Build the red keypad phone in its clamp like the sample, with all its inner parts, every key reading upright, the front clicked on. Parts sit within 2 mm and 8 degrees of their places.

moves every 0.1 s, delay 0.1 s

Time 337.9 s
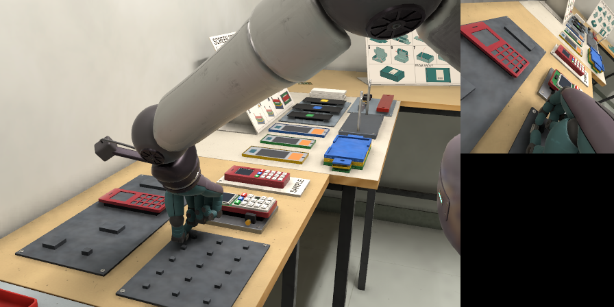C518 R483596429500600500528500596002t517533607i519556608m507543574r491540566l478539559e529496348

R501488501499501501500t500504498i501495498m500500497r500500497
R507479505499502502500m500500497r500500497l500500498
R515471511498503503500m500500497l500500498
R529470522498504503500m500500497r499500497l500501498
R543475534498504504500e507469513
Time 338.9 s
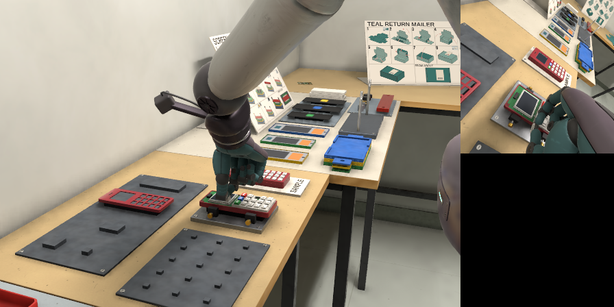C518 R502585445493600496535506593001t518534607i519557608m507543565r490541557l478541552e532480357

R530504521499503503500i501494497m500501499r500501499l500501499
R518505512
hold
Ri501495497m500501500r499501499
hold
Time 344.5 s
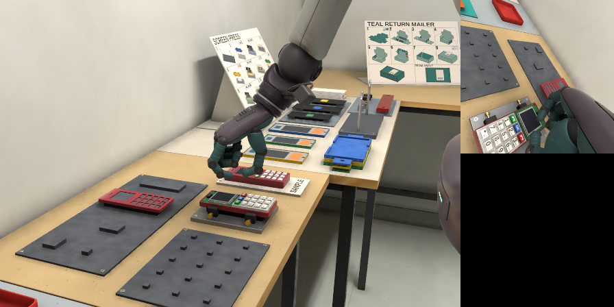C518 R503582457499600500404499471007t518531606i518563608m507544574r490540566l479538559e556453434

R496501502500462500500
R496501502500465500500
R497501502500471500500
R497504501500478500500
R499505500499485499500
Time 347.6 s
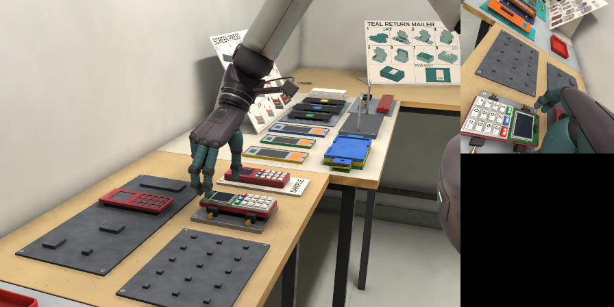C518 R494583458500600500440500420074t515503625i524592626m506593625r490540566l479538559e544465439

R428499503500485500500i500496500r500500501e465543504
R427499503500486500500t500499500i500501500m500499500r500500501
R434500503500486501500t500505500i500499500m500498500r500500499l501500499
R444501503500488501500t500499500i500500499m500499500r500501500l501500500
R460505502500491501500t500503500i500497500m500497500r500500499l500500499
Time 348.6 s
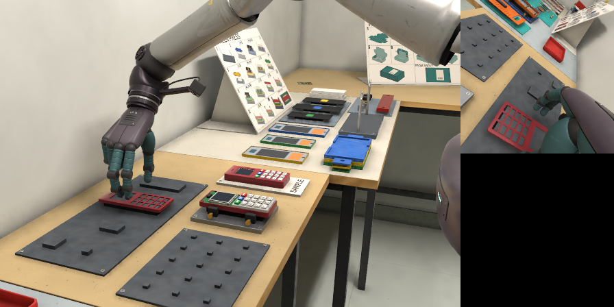C518 R457585460500600499464499407065t515507625i524587626m506587625r490540566l479539559e525492441

hold
hold
R501507500
R501514500
R501517500
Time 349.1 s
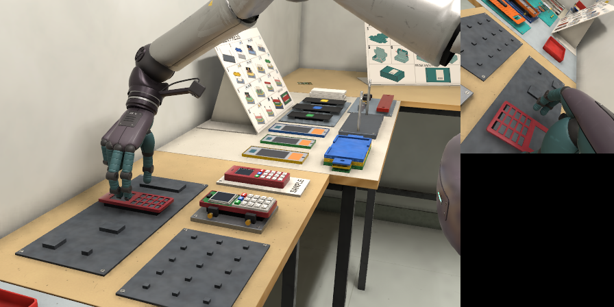C518 R457586460500600499464499407066t515506625i524587626m506588625r490540566l479539560e525492441

R501515500
R501510500
hold
R501503500
hold
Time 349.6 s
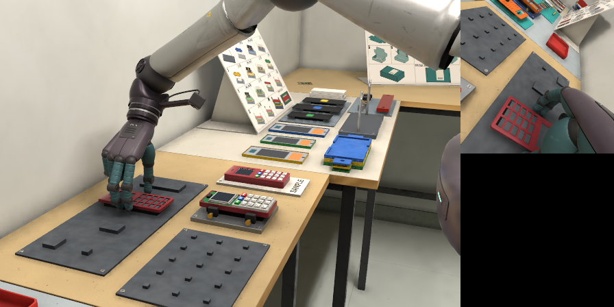C518 R457591460500600499464499407066t515506625i524587626m506588625r490540566l479539560e524495442

hold
hold
Rt500503500i500496500m500495500
hold
Ri500496500m500495500
Rt500503500i500496500m500495500
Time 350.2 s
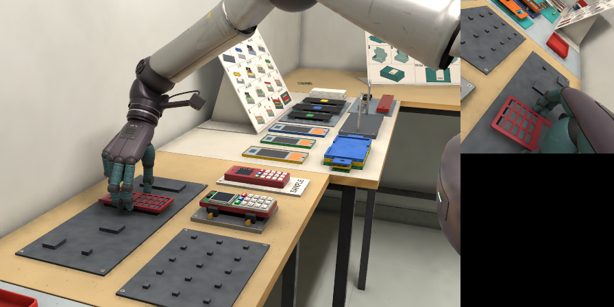C518 R457592460500600499464499407060t515508625i524584626m506583625r490540566l479539560e524496442

Rt500503500i500495500m500495500
Rt500503500i500495500m500495500
Rt500499500i500499500m500501500
Rt500505499i500499499m500498499r500500499
Rt501511499i500496499m500496499r500500497l500500497
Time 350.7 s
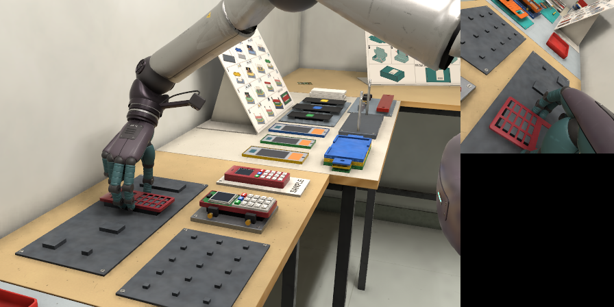C518 R457592460500600499464499407056t515508625i524580626m506580626r490540566l479539560e524496442

Rt501515499i499494500m500493499l501500497
R501498499i499493500m500493499r500500497
R502491499t501515498i499491499m500491498r500500497l501501498
R506482499t500515499r500500497l500500498
R520474497r500500497l500500498
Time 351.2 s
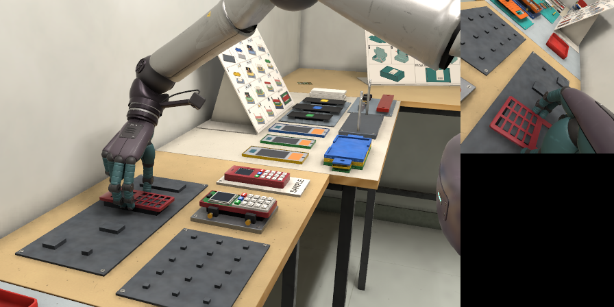C518 R457591460500600499464499407053t515511624i523579625m506579625r490540562l479540556e524495442

R538472494r500500497l500500498e520454495
R558477491e528445494
R574486488t501516498i500493499r500501497l500501498e534444495
R583493486500499499500e536448495
R586497485
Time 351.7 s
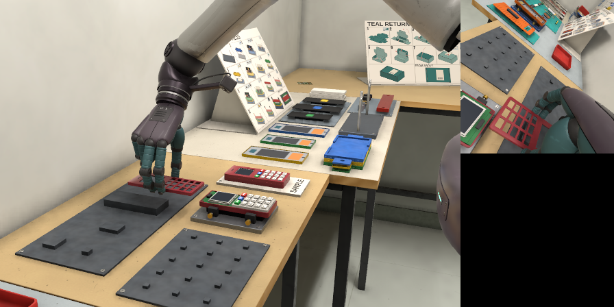C518 R474583458499600500464499407053t515510624i524579625m506579625r490540558l478541553e531479440

R580498486r500501499l500501499
R570500488
R552502491
R535505494r499501499l500500499
hold
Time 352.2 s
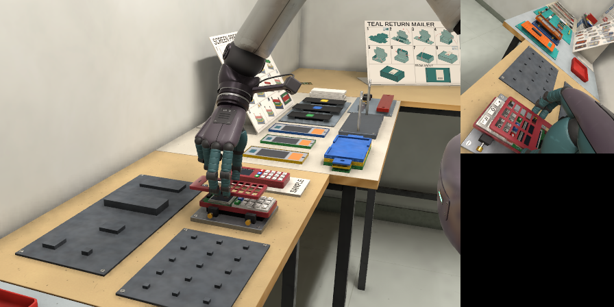C518 R501582453500600500465500406053t515510624i524579625m506579625r490542556l478542551e543464438

R509503498
hold
hold
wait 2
R500504498500500501500
R500508497
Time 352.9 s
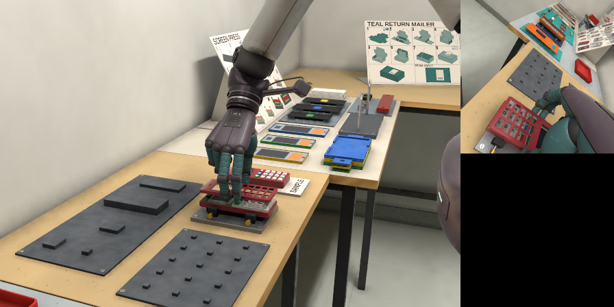C518 R504584453500600500465500406053t515510624i524579625m506579625r490542556l478542551e545463438

R500509497
R501508499
R501506500
Rt502516499r500501500
R501502500
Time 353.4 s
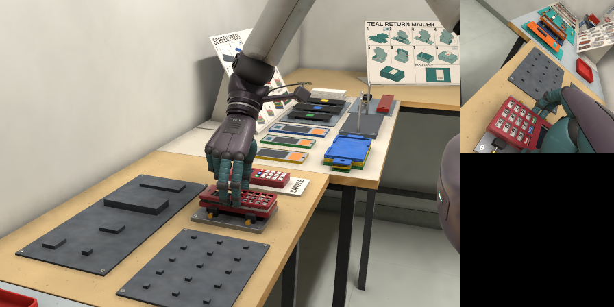C518 R504587452500600499465499406053t515510624i524579625m506579625r490542556l478542551e544465439

R500501500
R500501499
hold
R501501499
R502501499
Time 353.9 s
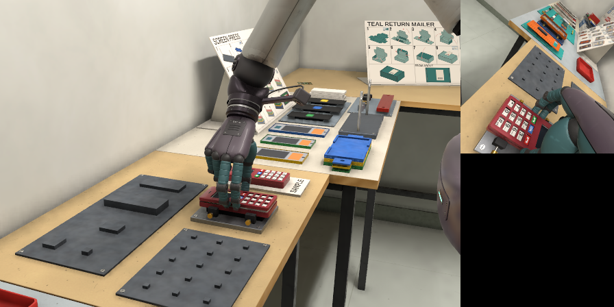C518 R504587452499600500465499406053t516510625i524579625m506578625r490543556l478542551e543465440

R502501500
hold
R501501501
R500501500
hold
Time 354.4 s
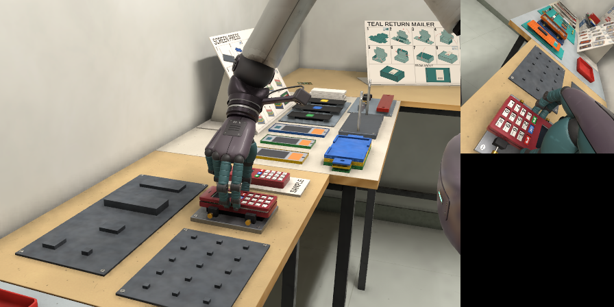C518 R504587452499600500465500406053t516510625i524579625m506578625r490543556l478542551e543465440

R501501499
hold
R502501499
R502502500
hold
hold
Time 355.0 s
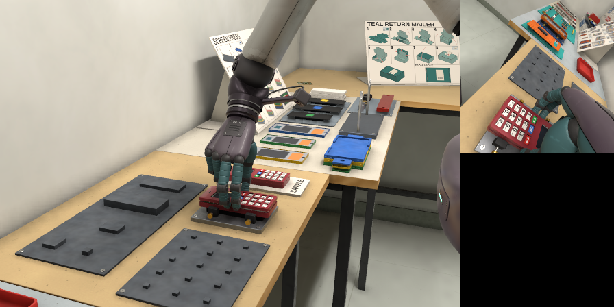C518 R504587452499600500465500406053t516510624i524579625m506578625r490543556l478542551e543465439

R501501500
hold
Rt500516498
hold
hold
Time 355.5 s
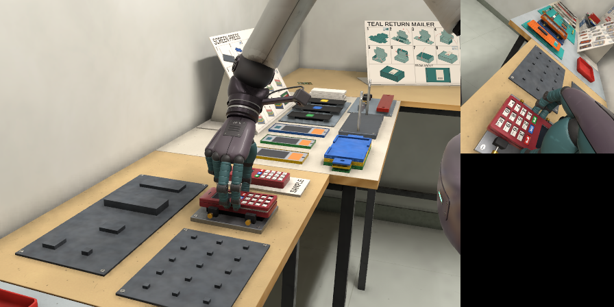C518 R504587452500600500465500406053t516510624i524579625m506578625r490543556l478542551e543465440

R501493500
R500486501
R492482510
R483483521e500504505
R474488531
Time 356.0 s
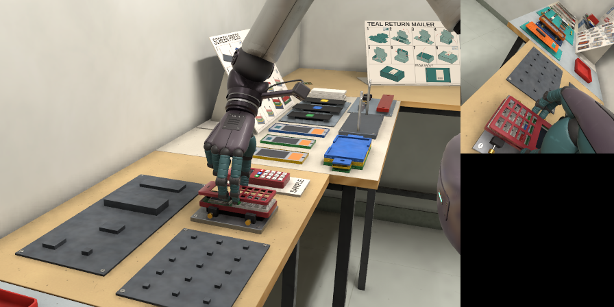C518 R503584453499600500465500406053t515510624i524579625m506578625r490543556l478542551e544464439

R470494536
R473497533
R479499526
R487499515
R494499508500500501500
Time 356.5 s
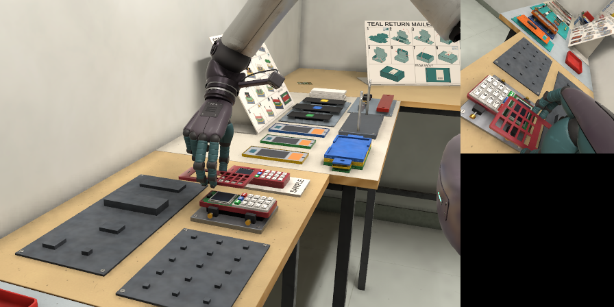C518 R492582465500600499465499406053t515510624i524579625m506578625r490543556l478542551e541470443

hold
R500499501
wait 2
R504499495
R509499489
R517499480
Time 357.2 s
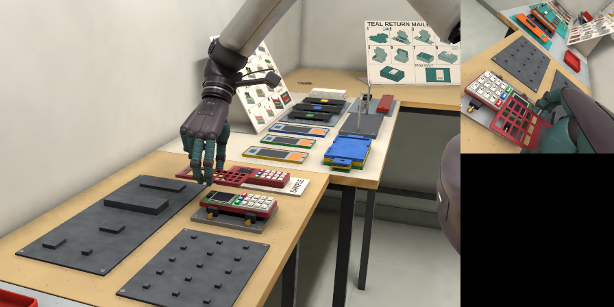C518 R492582466499600499465499406053t515510624i524579625m506578625r490543556l478542551e540472444

R524499473
R528500468
R528501468
R523504473
R517506481
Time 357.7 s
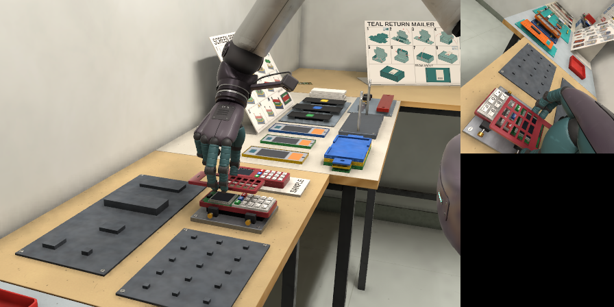C518 R499582457499600499465499406053t515510624i524579625m506578625r490543556l478542551e543465440

R510506489
hold
hold
hold
hold
